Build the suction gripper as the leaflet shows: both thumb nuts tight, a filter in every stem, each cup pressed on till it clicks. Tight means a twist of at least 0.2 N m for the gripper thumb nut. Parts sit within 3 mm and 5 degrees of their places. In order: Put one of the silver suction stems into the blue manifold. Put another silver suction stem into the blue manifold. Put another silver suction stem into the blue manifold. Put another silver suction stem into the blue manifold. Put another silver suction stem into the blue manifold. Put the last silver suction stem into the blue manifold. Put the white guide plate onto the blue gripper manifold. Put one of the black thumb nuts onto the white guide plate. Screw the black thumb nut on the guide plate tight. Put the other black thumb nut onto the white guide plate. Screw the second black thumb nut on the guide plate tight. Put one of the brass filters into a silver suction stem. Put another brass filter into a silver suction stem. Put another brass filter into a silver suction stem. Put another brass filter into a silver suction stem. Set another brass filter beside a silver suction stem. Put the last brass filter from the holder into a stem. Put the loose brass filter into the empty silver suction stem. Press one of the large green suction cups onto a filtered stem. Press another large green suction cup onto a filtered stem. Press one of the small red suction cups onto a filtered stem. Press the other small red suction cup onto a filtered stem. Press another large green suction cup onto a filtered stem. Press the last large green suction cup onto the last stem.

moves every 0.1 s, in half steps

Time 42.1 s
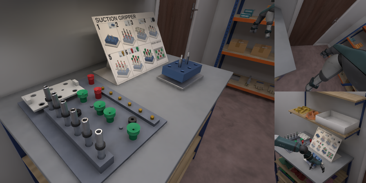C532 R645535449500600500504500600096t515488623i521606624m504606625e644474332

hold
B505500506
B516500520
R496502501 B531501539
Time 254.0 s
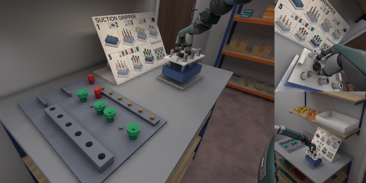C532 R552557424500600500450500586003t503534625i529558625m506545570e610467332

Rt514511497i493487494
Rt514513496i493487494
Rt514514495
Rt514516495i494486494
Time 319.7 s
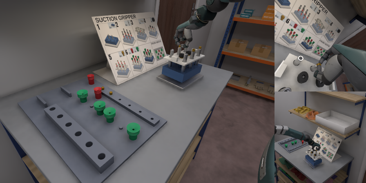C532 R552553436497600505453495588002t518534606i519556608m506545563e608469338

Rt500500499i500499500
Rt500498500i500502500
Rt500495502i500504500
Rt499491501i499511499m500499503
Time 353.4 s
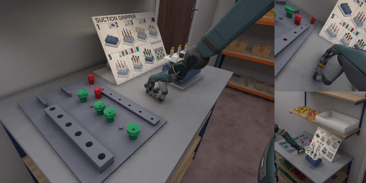C532 R521592383487598489436500577010t517530606i518565608m506543574e593472335

Ri500495500
Ri500495500
Ri500495500
Rt500497500i500499500
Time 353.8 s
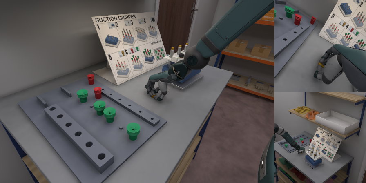C532 R521592383487598489436500577002t517534607i518559608m506543574e593472335

Rt500499499i500499499m500500499
Rt501502498i501497498m500500497
Rt501504498i501495498
Rm500500497
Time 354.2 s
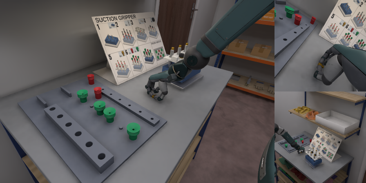C532 R521592383487598489436500577001t518534605i519557607m506543572e593472335

Rt500504499m500500497
Rm500500497
Ri500496498m500500497
Rm500500497
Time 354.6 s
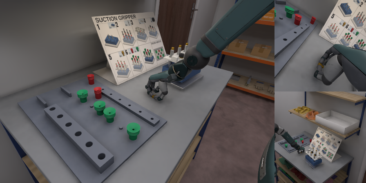C532 R521592383487598489436500577001t518534606i519556608m506544568e593472335

R500498500501498498500
R500496500503492495500i501496498m500500497
R500496500505488495500
R498496501508484492500
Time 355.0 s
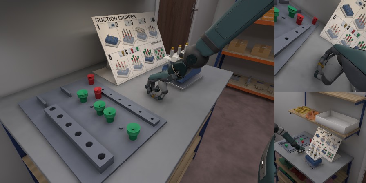C532 R521591383489599490433500575001t517534606i519556608m506544565e593472335

R498496501509480489500m500501498
R498496501513476488500
R500496500515472487500
R499498498517470487500
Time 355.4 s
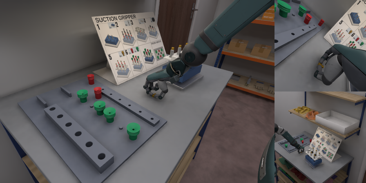C532 R521590383499600498421500562001t517534606i519556608m506545563e593472335

R499498498518470489500
R498498499518472491500
R498498499518472491500
R499500498518470491500
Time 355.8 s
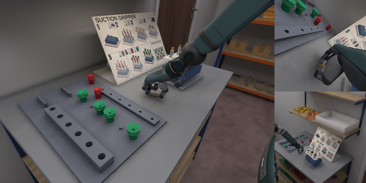C532 R521590384505599512410500544001t517534606i519556608m506545563e593471334

R499500498520470490500
R500500500521472492500
R500500500521472494500
R499502498520476497500
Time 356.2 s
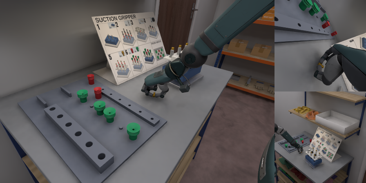C532 R521590384507596528403500524001t517534606i519556608m506545563e593471333

R499502498518478497500
R499504498514484498500
R500504500510488499500
R500502500506492498500
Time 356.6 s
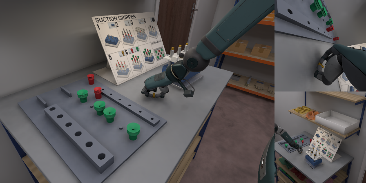C532 R521590384505592539401500512001t517534606i519556608m506545563e593471333

R500502500504496499500
hold
R500500500
hold
Rt500502499i500498499
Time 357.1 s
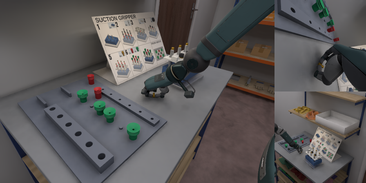C532 R521591384504591540401500510001t517534606i519556608m506545563e593472333

Rt500500499i500499500
R500502500t500498500i500502500
Rt500495502i500504500
Rt500493501i499508499m500499503
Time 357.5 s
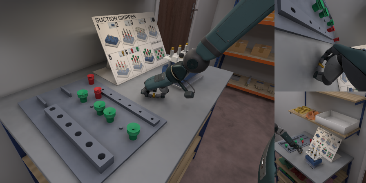C532 R521591384504591540401500510006t517531607i519559608m506545563e593472333

Ri499507500m500500506
Rt500499499m500498507
Ri500501500m500500506
Rt500502500m500500505
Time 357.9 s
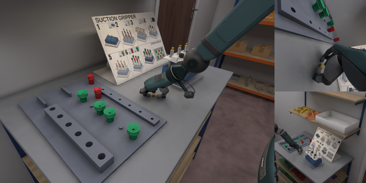C532 R521591384504591540401500510011t517529606i518565608m506543571e592472333

R500498500m500501504
R500496500
R500492500
R500486500504496501500
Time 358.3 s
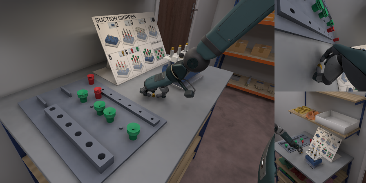C532 R521590384504591541400500510010t517529607i518565607m506544574e593471333

R500482500515486500500
R499484498522480498500
R500488500525478499500
R500492500519484501500
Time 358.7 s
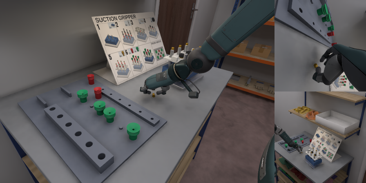C532 R520586385498584554400500496010t517529607i518565607m506544574e595470331

hold
R500498500502498499500
hold
hold
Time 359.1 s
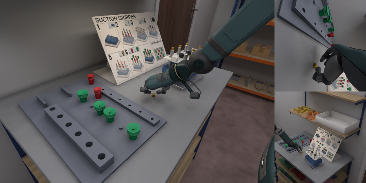C532 R520586385497583556400500495010t517529607i518565607m506544574e595470331

R502506506506496500500
R501512510511494501500
R500516508509496502500
R501516504
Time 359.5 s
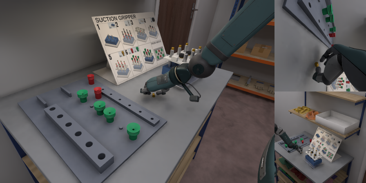C532 R520588386495580560400500492010t517529607i518565607m506544574e593471332

R500512500
R500510500
R500508500
R500506500
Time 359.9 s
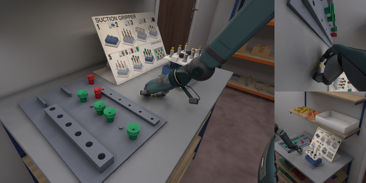C532 R520590386495580560400500492010t517529607i518565607m506544574e592472334

hold
hold
Rt500504500i500495501
Ri500495500
Ri500495500
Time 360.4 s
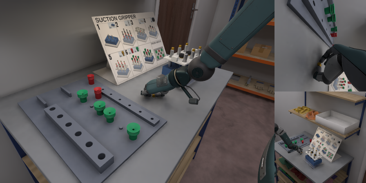C532 R520590386495580560400500492005t517532607i518561608m506544574e591472334

Rt501503500i501495500
Ri501495500
Rt500502500i500495500
Rt500499499i500499499
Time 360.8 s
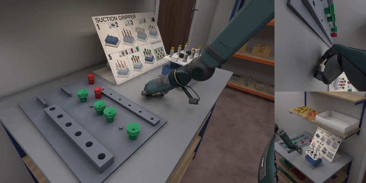C532 R520590386495580560400500492002t517534607i518557608m506544574e592472334

Rt500501498i500498498m500500498
Rt501502498i501497498m500500497
Rt500501499i500499499m500500497
Rt500501500i500498500m500500497
Rm500500497
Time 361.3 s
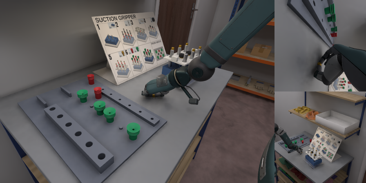C532 R520590386495580560400500492002t518534606i519557607m507544571e591472334

Rm500500497
hold
hold
R500494500
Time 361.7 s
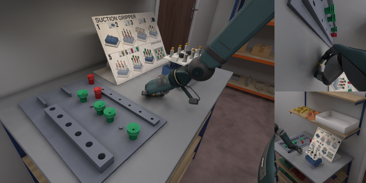C532 R520590386495580560400500492002t518534606i518557608m507544568e592472334

R502484501
R502470501
R503460503498504501500
R507460509495510504500
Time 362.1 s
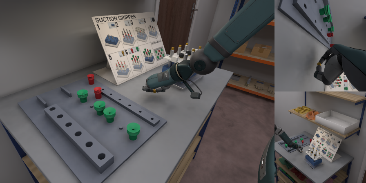C532 R521585387495580559400499493002t518534606i518557608m507544568e596470331

R512466513490516509500
R517470518487522512500
R522470521485526514500
R523472523484528517500
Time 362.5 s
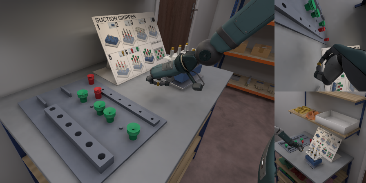C532 R525578390496586552401490510002t518534606i518557608m507544568e602468328

R523474523483530519500
R521476523483530519500
R520478521483528519500
R520478519483528519500
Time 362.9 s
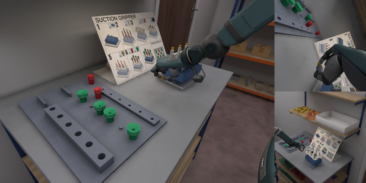C532 R529573394493591541408479532002t518534606i518557608m507544568e606467326

R519480517483528519500
R519480517481528522500
R517482518481528522500
R517482516483528521500
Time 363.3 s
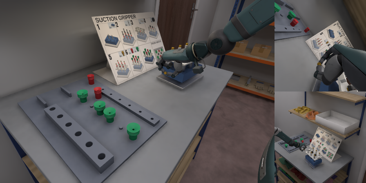C532 R531570396487594532418472551002t518534606i518557608m507544568e610466325

R517482516483526521500
R517482516483526521500
R516484514484526523500
R518484514484526523500
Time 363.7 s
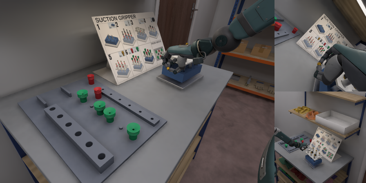C532 R535566399476594522437467570002t518534606i518557608m507544568e612466323

R518484514482526524500
R516484514482526524500
R516484514484526525500
R518484514484526525500
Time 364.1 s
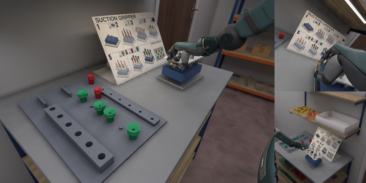C532 R537562401463591516457467584002t518534606i518557608m507544568e615465321

R518484514484526525500
R519486516484526525500
R519486516484524525500
R519484516484524525500
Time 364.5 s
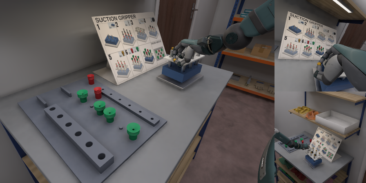C532 R540559404449585514479472594002t518534606i518557608m507544568e616465319

R521482515486524525500
R523484514487524527500
R523484516485526527500
R524482520485526527500
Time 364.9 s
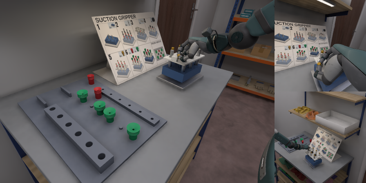C532 R544555407436575515501481598002t518534606i518557608m507544568e618465317

R526480520487524527500
R528482519488524524500
R528482519489522522500
R524486518492518517500
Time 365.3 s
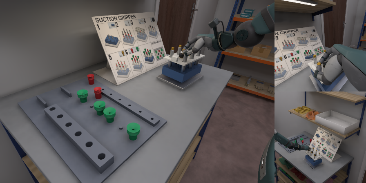C532 R549551411427565520519491598002t518534606i518557608m507544568e620465315

R518488514494514514500
R513494511494510510500
R511496509498508507500
R508498506499504504500
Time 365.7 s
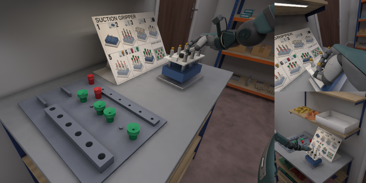C532 R551549413424560523526496596002t518534606i518557608m507544568e620465315

R505500503499504502500
hold
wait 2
R502502499
R503506497
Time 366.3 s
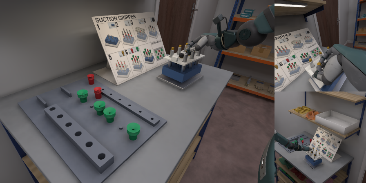C532 R552549413424560524527496596002t518534606i518557608m507544568e620465315

R503508497
R502506499
hold
hold
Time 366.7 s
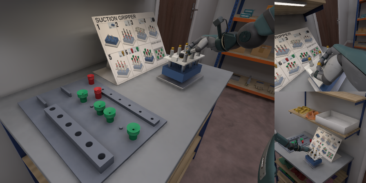C532 R552551413424560524527496596002t518534606i518557608m507544568e620465315

hold
R500502500
R500506500
R500508500
R500508500
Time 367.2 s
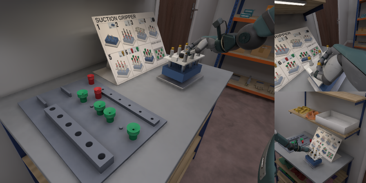C532 R552552413424560524527496596002t518534606i518557608m507544568e620465316

R500508500
R500510500
hold
hold
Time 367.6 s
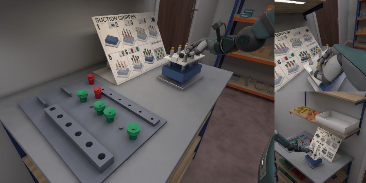C532 R552553413424560524527496596002t518534606i518557608m507544568e619465317

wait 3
Rt500501500i500499500
Rt500499500i500501500
Rt500496501i500504500
Rt500494500i499507499
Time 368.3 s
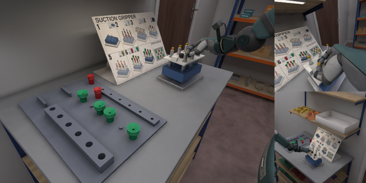C532 R552553413424560524527496596004t518532607i518558608m507544568e619465317

Rt500494501i499507500m500500502
Rt500498500m500500505
Ri500502500
R500498500t500502499m500500504
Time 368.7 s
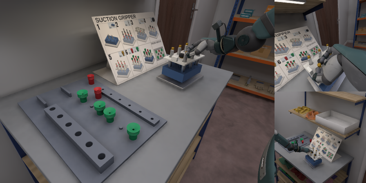C532 R552553413424560524527496596012t518528607i517565608m507544572e619465317

R500496500
R500492500
R500484500
R499476498
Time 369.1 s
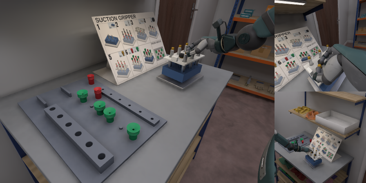C532 R552552413424560524527496596011t518529606i518565608m507544574e620465316

R499464498
R500458500
R500456500
R500464500m500500501
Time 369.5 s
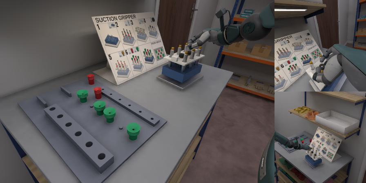C532 R552544413424560524527496596011t518529606i518565608m507544574e623465310

R500478500
hold
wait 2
Rt500499502i500501503m500500501
Rt501492510i499510512m499501513
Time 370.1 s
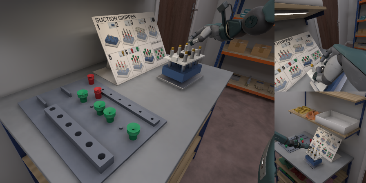C532 R552541413424560524527496596010t518529606i518565608m507544574e624465308

Rt500478517i500526517m498516536
Rt499466515i505535513m499540547
Rt500471508m501555535
Rt499480501i506511500m502548516
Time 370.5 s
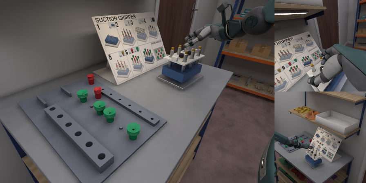C532 R552541413424560524527496596076t517498625i521601626m505578623e624465308

Rt498491499i503505499m501525502
Rt498495499m500512500
hold
Rt499501500i500499500m500499500
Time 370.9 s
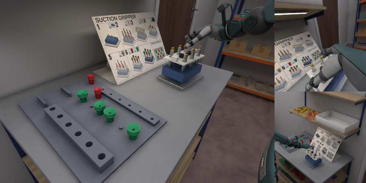C532 R552541413424560524527496596096t516489623i524605625m506605625e624465308

R494500493499498498500t499511501i500486501m500489500
R486504481501492496500t500515501i500486501
R475510463502486491500t500514501i500488500m500489500
R465516449503480489500t500511500i500489500m500488500
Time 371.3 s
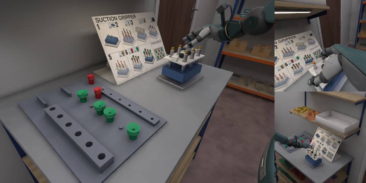C532 R550542409425562520522495597076t515502625i524591626m506594626e625465307

R456520440502474485500t500510500i500490500m500488500
R451522435503470482500t500505500i500495500m500494500
R452522432505470480500t500504500i500497500m500495500
R455520434505468480500t500501500m500499500
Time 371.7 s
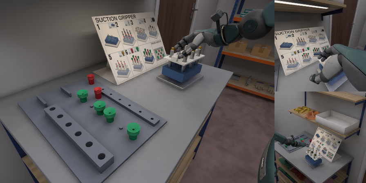C532 R541547396430571508502491600058t515510625i524582626m506584626e627465307

R458518437504468478500t500505500i500497500m500497500
R459516441506468478500t500501500i500499500
R462516444507468479500t500505499i500497499m500496499
R464516446507468479500t500499500i500501500m501500500
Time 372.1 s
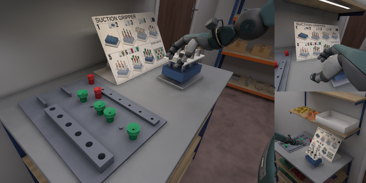C532 R535550385440580498481488597053t515513625i523580626m506581626e627465308

R467514447507470479500
R467512449509468479500m500501500
R468512451509468481500
R468514451509468481500
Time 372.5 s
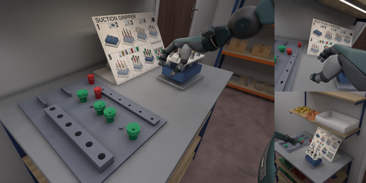C532 R528554374456589492456486589054t515513625i524581626m506581625e627465310

R470514450509468481500
R470514450510468483500
R469514448510468483500
R469516448508468483500
